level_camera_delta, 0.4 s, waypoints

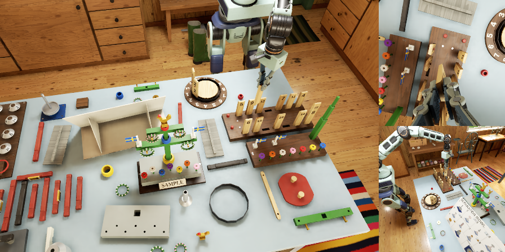R 306 834 810, 0 100 0, -64 0 77, 9. Base. Camera 1108, 0 81 58, 100 0 0

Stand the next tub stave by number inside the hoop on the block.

R424524538501436501491 B500500500
